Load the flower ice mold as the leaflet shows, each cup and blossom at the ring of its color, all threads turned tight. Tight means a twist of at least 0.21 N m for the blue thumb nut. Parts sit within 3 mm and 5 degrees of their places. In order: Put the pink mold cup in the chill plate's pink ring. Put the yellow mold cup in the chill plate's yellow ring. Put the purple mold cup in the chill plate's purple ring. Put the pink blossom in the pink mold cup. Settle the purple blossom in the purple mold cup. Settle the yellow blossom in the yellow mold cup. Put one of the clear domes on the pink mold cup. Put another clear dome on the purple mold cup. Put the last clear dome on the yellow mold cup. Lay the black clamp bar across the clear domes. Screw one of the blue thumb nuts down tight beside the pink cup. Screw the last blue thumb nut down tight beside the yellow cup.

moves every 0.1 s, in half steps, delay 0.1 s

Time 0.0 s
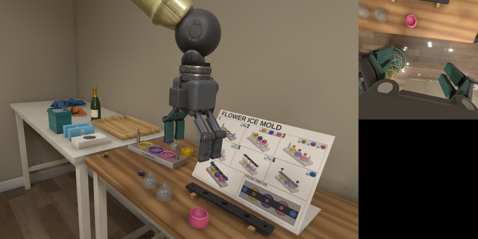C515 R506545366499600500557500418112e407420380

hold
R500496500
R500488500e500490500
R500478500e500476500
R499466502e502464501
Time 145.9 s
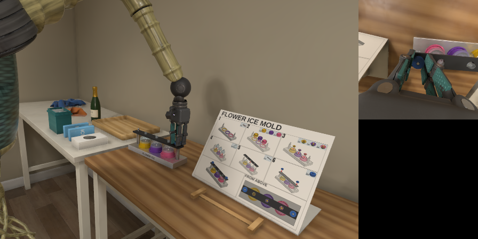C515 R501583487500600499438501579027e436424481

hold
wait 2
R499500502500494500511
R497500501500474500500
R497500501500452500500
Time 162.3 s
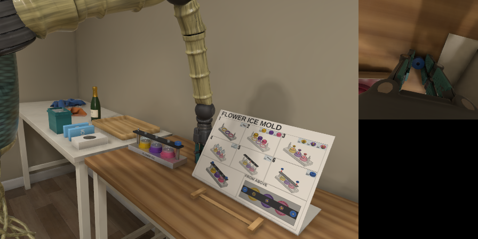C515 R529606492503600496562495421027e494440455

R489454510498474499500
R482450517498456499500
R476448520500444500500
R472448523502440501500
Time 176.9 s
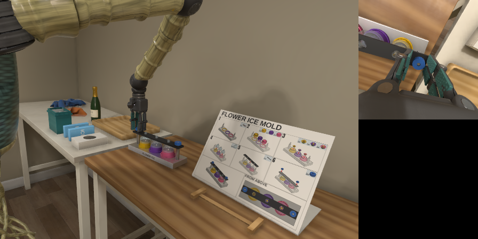C515 R450583531500600500411500546038e501450452

R498498499500398500500
R500500500500416500500e512516491
R500500500500436500500
R500500500500466500500
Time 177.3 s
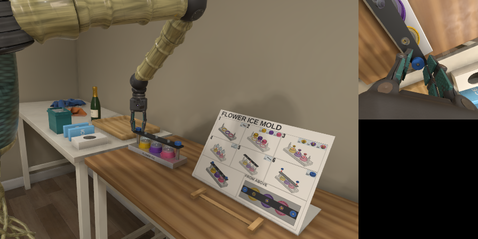C515 R449583531500600500401500489038e503453451

R499500502500488500500
hold
hold
hold
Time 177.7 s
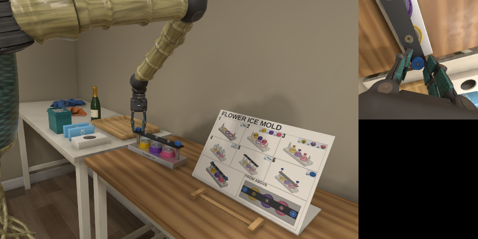C515 R449583531500600500402500479038e503454451

hold
hold
R499500497
hold
R500500500
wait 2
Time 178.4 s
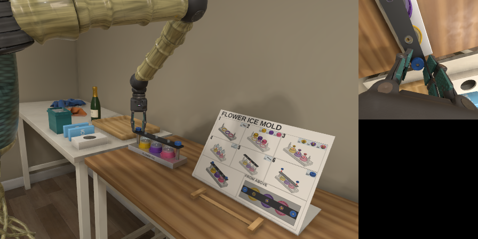C515 R450583531500600500402500479038e503454451

R498500499500524500482e500500500
R498500499500550500500
R500500500500576500500e492488505
R500500500500594500500
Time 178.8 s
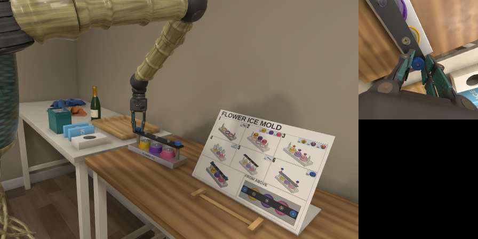C515 R449583531500600500400500504028e502453451

R500500500500604500500e485480509
R502500501500602500500
R503498499500576500500
R503498499500550500500e493490503
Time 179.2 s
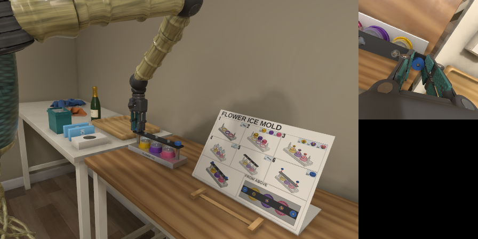C515 R449583531500600500428500569028e499448454

R503498499500538500500
R506498499500534500500
R506498499500534500500
R506498499499536497500
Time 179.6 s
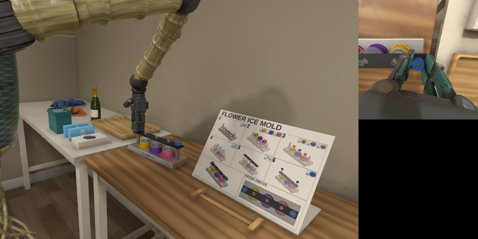C515 R449583531499600500450500586028e498447454

R504498498499536497500e492490505
R506498499499534497500
R507498497500534500500
R507498497500534500500
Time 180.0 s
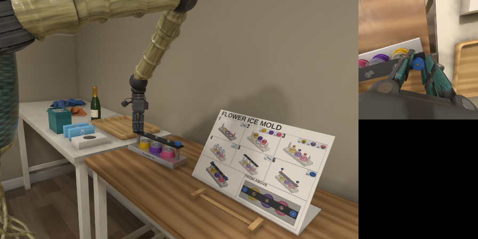C515 R449584531499600500474500597028e496445455

R505498496499534497500
R505498496499536497500
R505498496498536499500e491490504
R505498496498534499500
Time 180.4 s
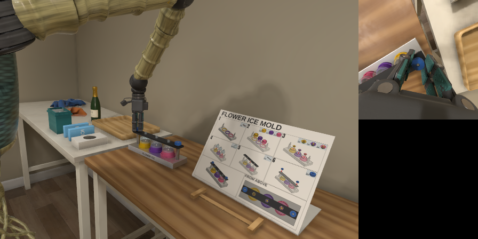C515 R449584531499600501500499600028e494443456

R506498494498534499500
R506498494498534499500
R506498494498536499500e490490505
R506498494497540498500e489490507
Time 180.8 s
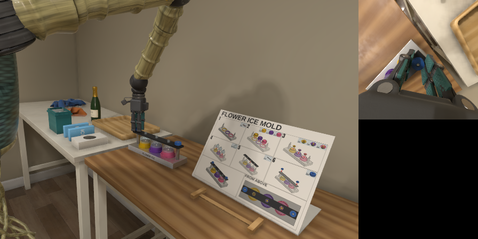C515 R449584531499600501525499597028e492441457

R506498494497564498500e478482512
R504500493498590499500e466470517
R504500493498602499500e457464520
R500498496498604499500e450464523
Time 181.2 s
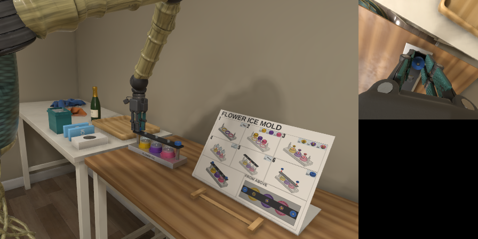C515 R449584531499600501571500570027e486435460

R500498496498606499500
R500498496497606501491
R499498494497604501500e442468525
R499498494497598501500
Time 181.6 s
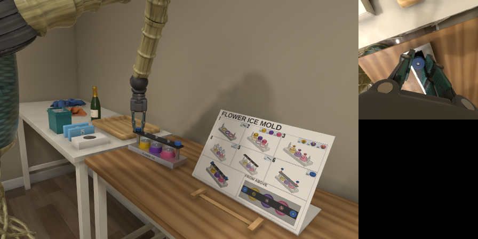C515 R450584531500600501600500509027e477430464

R499498494498576499500
R499498494498552499500
R499498494497538501500e482494506
R499498494497534501500
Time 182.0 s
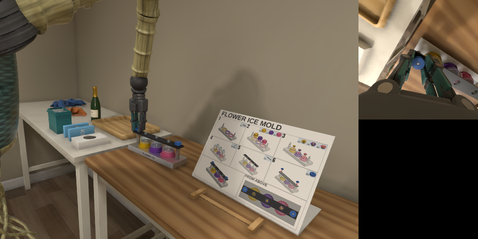C515 R450584531500600501587500451027e466424468

R499498494500534500500
R498498496500538500500
R498498496499562502500e468490513
R498498496499590502500
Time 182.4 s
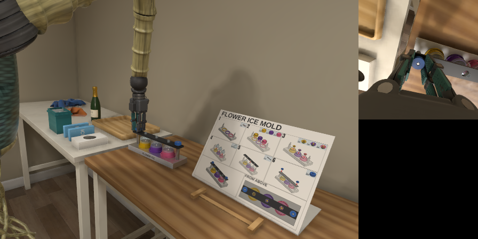C515 R450584531500600501569500428027e460422471

R498498496499602502500e443486519
R498498496499600502500
R498498496499576502500
R498498496500550500500
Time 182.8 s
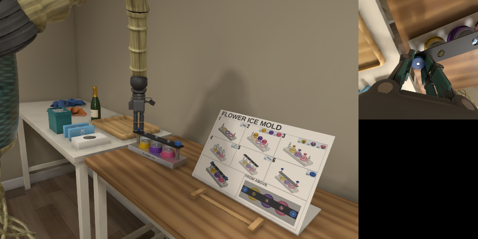C515 R450584531500600500505500400027e449420474

R498498496498538499500
R498498496500536500500
R498498496500534500500e486498503
R498498496499538502500
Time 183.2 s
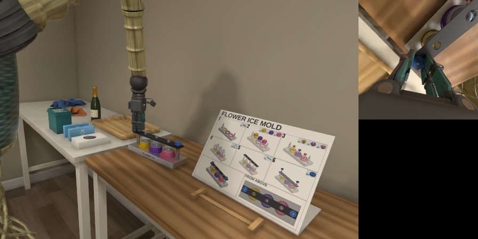C515 R450584531500600500476501403027e444419476

R498498496499564502500
R498500496499590502500
R497500498497602501500
R497500498497604501500e440500517
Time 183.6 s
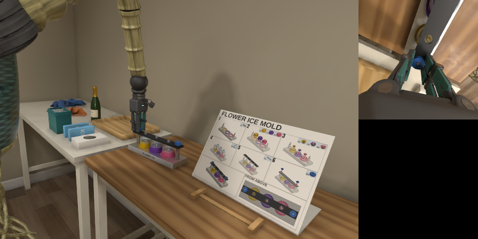C515 R450584531500600501430500428027e435419478

R497500498499604502500
R498500496499602502500
R498500496499584502500
R497500498498564499500
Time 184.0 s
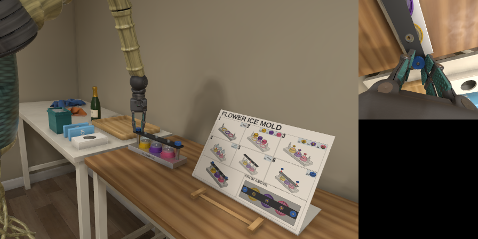C515 R450584531500600501400500495027e424420481

R497500498498536499500e481502504
Re500500500
Re498500499
hold
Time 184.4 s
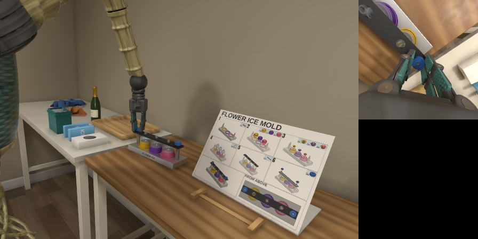C515 R450584531500600500402500518027e422420482

R498500496500494500511
R498500496500476500500
R498498499500452500500
R500498500500424500500
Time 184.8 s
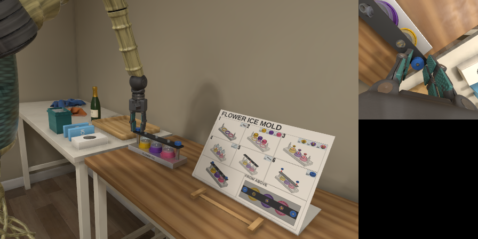C515 R449584530500600500400500506038e425419481

R500500500498404499500
R500500500498396499500
R499500502500396500500
R500498500500396500500
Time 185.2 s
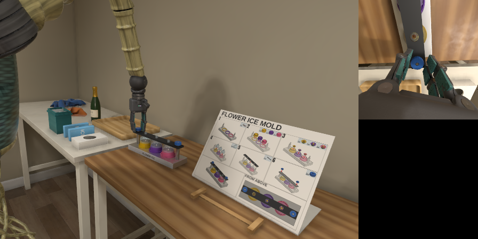C515 R449584531500600500420500440038e435419478

R501500498500394500500e564502484
R500500500500394500500
R500500500500394500500
R498500499500394500500e565510479
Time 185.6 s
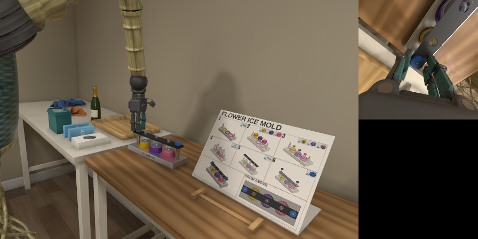C515 R450584531500600500477500403038e445419476

R498500499500396500500
R500500500500394500500e566516477
R500500500501394498500
R500500500501396498500e567522476
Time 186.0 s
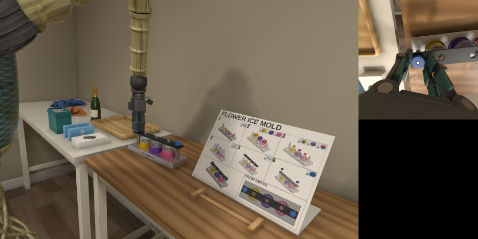C515 R449584531500600500554500416038e458422471

R498498499500396500500
R501500498500396500500
R501502498500394500500
R500500500500394500500e560534476
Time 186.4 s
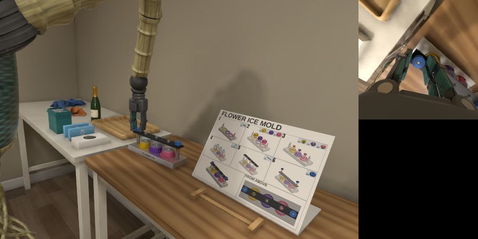C515 R450584531500600500598500479038e472427466

R499498502500394500500e558536475
R500500500501394498500e553538476
R501500498501394498500
R498500499500396500500
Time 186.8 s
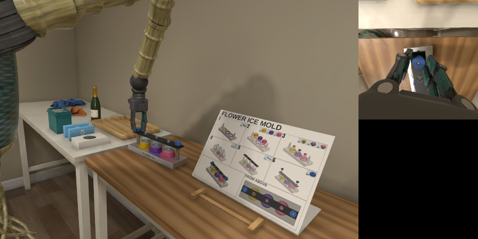C515 R450584531500600500583500555038e484435461

R497500501500394500500e539534482
R498502499500394500500e539538482
R501500498500394500500
R500500500500394500500e528530485
